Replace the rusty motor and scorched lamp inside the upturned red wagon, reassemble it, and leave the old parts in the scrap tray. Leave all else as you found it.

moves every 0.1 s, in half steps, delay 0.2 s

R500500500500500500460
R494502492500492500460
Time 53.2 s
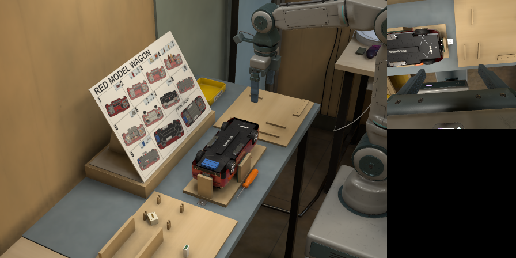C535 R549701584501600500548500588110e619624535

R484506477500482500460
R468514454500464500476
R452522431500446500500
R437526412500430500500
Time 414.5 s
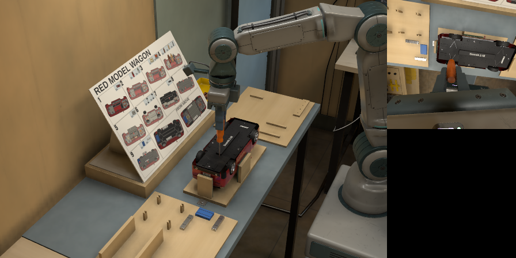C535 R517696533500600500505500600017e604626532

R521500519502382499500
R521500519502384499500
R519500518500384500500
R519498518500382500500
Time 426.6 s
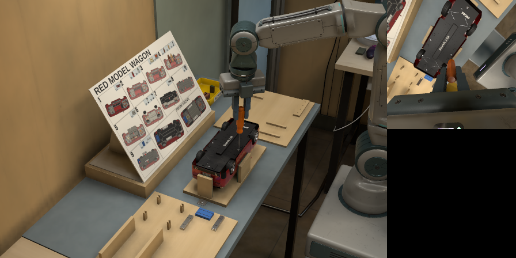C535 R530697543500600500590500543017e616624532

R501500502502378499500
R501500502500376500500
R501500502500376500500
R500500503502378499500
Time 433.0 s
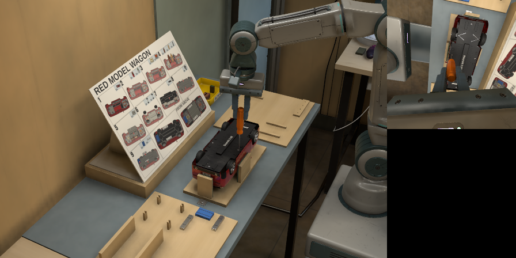C535 R529697544500600500400500501017e616624532

R497500500500376500500
R497502500500384500500
R499502498500428500500
R500500500500472500500
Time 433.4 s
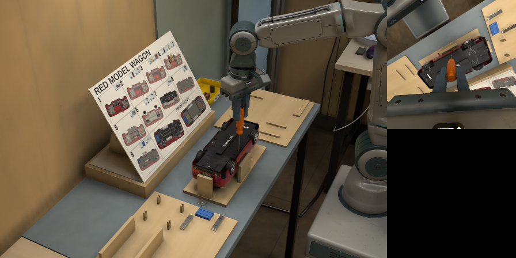C535 R529697544500600500436500423017e616624533

hold
hold
R500502500
R498504501500508500500
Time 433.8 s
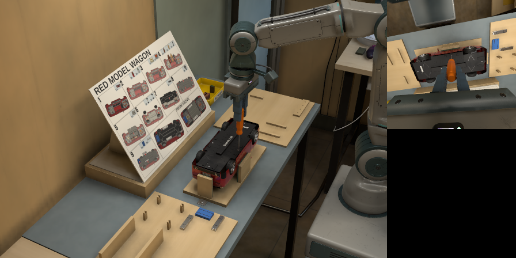C535 R529697544500600500446500416017e615624533

R500504503500550500500
R501504502500596500500
R501504502500618500500
R501504502500624500500
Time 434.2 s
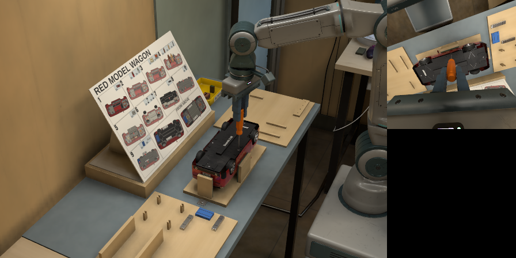C535 R529697544500600499420500439017e615624533

R501504502500624500500
R503504500500624500500
R503504500500624500500
R502504499499626498500
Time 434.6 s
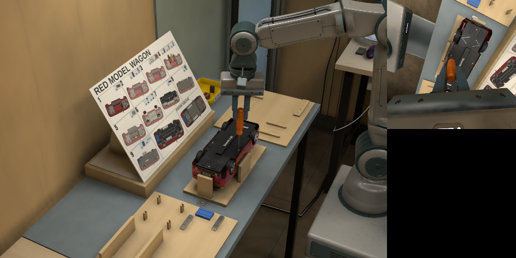C535 R529697544500600500403500524017e616624532

R502504499499626498500
R502504499499624498500
R502504499499624498500
R500504497499624498500
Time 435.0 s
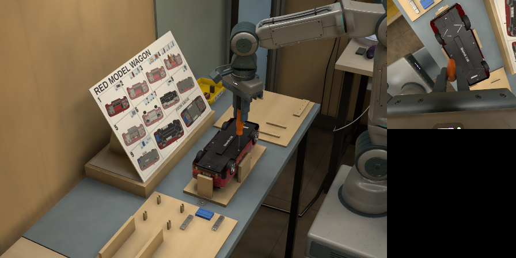C535 R530697544500600500458500591017e616624532

R500504497499624498500
R500504497497624500500
R499504498497624500500
R499504498497624500500
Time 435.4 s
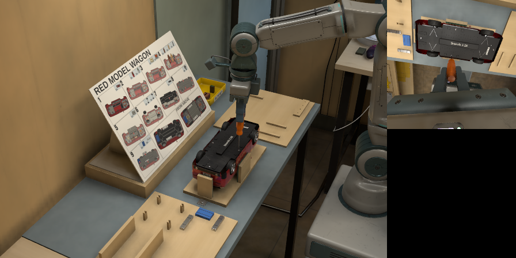C535 R530698543500600500545500589017e616624532

R499504498498624501500
R499504498498624501500
R497504500498624501500
R497504500497626500500
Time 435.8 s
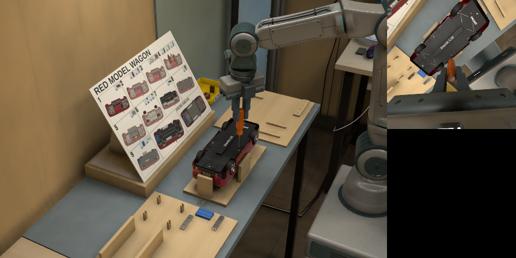C535 R529698543500600501598500521017e616624532

R497504500498626501500
R497504500498624501500
R498504501498624501500
R498504501498616501500
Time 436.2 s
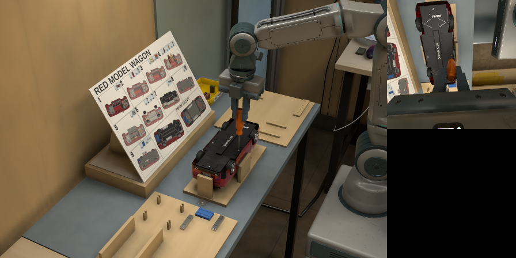C535 R529698543501600500583500445017e615624532

R498498501498574501500
R497492500500522500500
R500490500500456500500
R502496499500406500500
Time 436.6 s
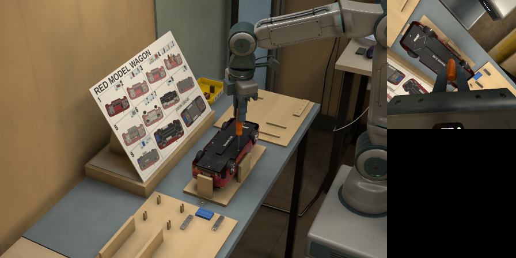C535 R529697544500600500534500406017e615624533

R502500499500382500500
R502500499500378500500
R502498499500378500500
R502498499500378500500
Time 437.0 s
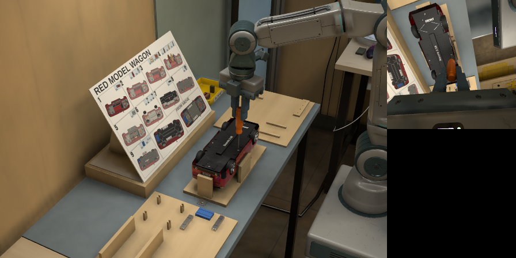C535 R529696543500600500590500456017e615624532

R502500499502378499500
R503500500502378499500
R503500500500378500500
R501500502500378500500
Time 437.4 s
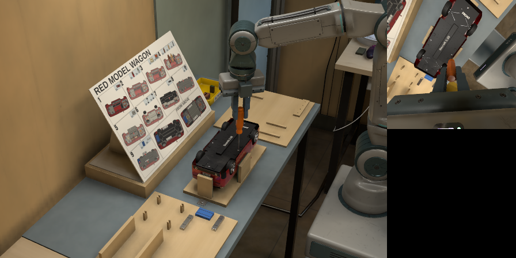C535 R529696543501600500590499543017e616624532

R501500502500376500500
R501500502500376500500
R501500502500378500500
R501500502503378500500
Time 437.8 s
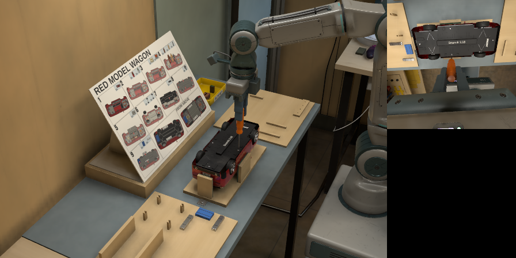C535 R530696543501600500523500597017e616624532

R501500502503376500500
R500500503500376500500
R500500503500378500500
R498500501500384500500
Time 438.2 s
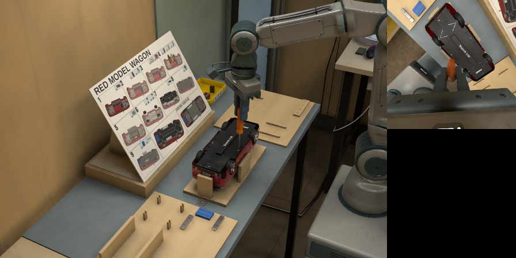C535 R530696544500600500447500585017e616624532

R500498500502410499500
R498500501500440500500
R498500501500456500500
R500500500500460500500
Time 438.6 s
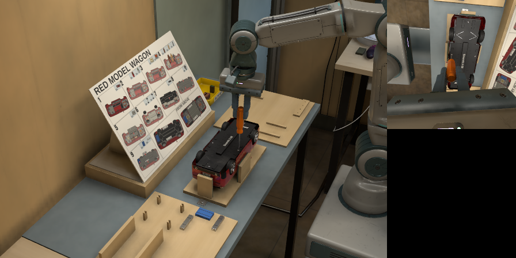C535 R529696544501600500403501523017e616624532

R500500500500460500500
R500500500500454500500
R498498501500426500500
R498500501500396500500
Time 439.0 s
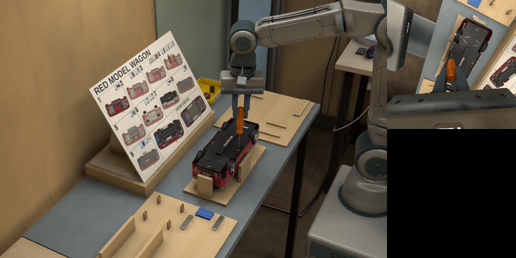C535 R529696544501600500400500492017e616624532

R497502500500382500500
R499504498501386502500
R500506500501426502500
R501508502500480500500
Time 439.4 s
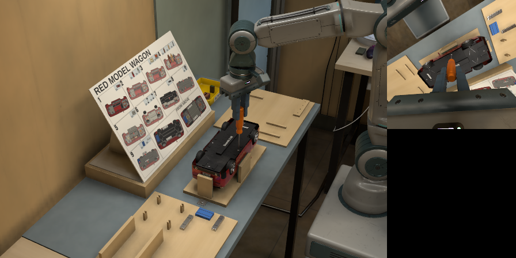C535 R529697544500600500436500423017e615624533

R501508502500546500500
R501506502500596500500
R501506502500618500500
R501506502500624500500
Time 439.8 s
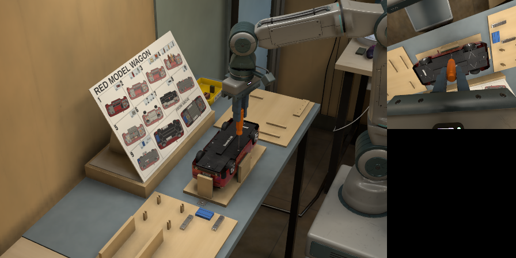C535 R529698544500600500421500439017e616624533

R502506499500626500500
R502506499500626500500
R502506499500624500500
R500504500500624500500
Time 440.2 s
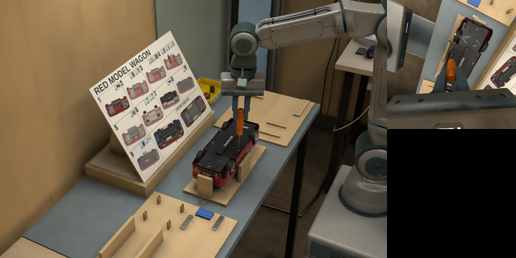C535 R530698544500600500403500524017e616624532

R500504500498624501500
R500504500498626501500
R500506497500626500500
R500506497499624498500
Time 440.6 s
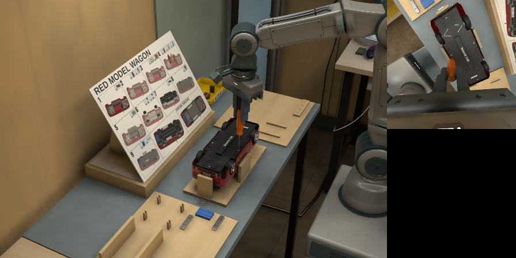C535 R530698544500600500458500591017e616624532

R499504498497624500500
R499504498498624501500
R499504498500626500500
R499504498500626500500
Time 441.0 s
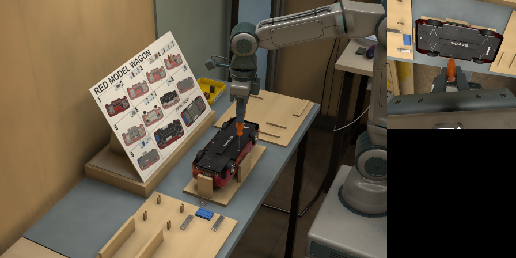C535 R530698543500600500545500589017e616624532

R497504500498624501500
R497504500498624501500
R497504500498626501500
R497506500498626501500
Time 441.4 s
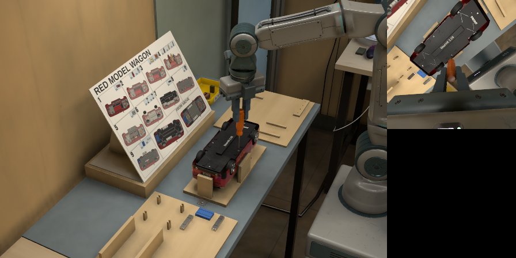C535 R529698543500600500598500521017e615624532

R498506501498624501500
R497506503498618501500
R498500501500496500500
hold
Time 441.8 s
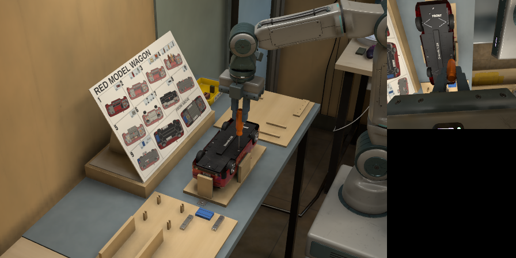C535 R529698543500600500578500437017e615624532

hold
hold
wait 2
R502488499500500500506
R500474497
